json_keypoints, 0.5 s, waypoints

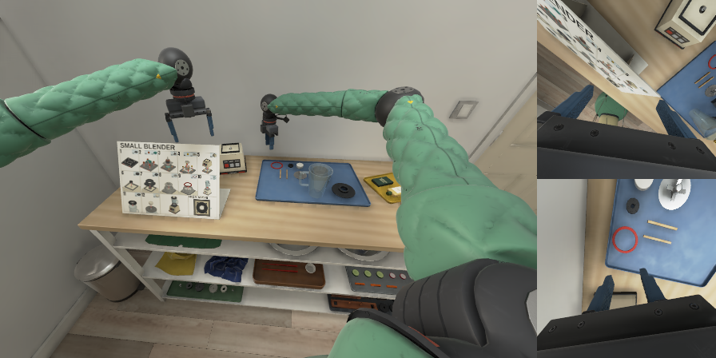R 926 -414 144, 0 0 -100, -100 6 0, 46. L 798 -56 320, 0 0 -100, 0 -100 0, 110. Base. Camera 146 -40 591, 71 -34 -62, -42 -91 0
{"right": {"points": [925.3, -413.9, 264.2, 958.7, -415.6, 144.3, 892.9, -411.9, 144.0]}, "left": {"points": [798.4, -56.4, 440.1, 798.2, -121.2, 320.0, 798.2, 8.8, 320.3]}, "base": [0.0, 0.0, 0.000]}

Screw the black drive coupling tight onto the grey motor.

{"right": {"points": [872.2, -520.5, 210.8, 905.2, -518.8, 90.9, 839.4, -522.8, 90.8]}, "left": {"points": [797.9, -56.8, 440.6, 797.8, -121.6, 320.5, 797.7, 8.4, 320.7]}, "base": [-0.1, -0.1, 0.000]}
